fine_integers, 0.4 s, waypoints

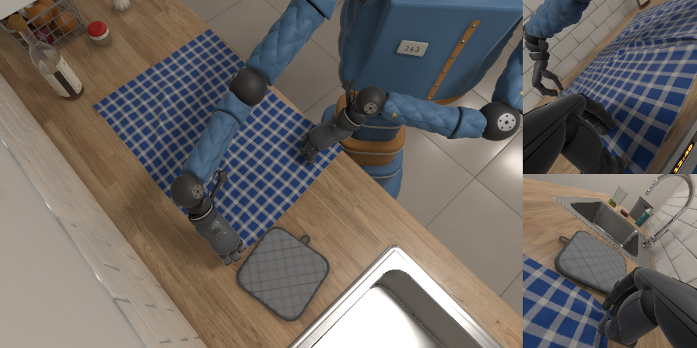R 587 -471 31, 2 2 -100, 74 67 3, 14, tips 17 31 123, 25 62 125, 6 62 124, -14 62 121. L 291 -250 17, 0 -1 -100, -47 88 -1, 44, tips 17 -16 124, 26 -77 125, 6 -77 125, -15 -77 121. Camera 784 -379 990, -38 -2 -92, -6 100 0
58742,-47088,3097,12704,28618,368,1397,1726,3144,12348,2486,6199,12453,560,6183,12437,-1391,6191,12102,29124,-25018,1671,-7600,30477,-139,4430,1664,-1626,12378,2630,-7720,12479,560,-7691,12452,-1530,-7735,12110

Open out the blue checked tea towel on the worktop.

58716,-47029,3202,12705,28623,374,4579,1717,1554,12346,2596,7800,12454,560,7776,12442,-1519,7757,12104,29148,-24959,1455,-7623,30478,-168,4412,1699,-1723,12371,2642,-7658,12487,560,-7701,12456,-1581,-7796,12107
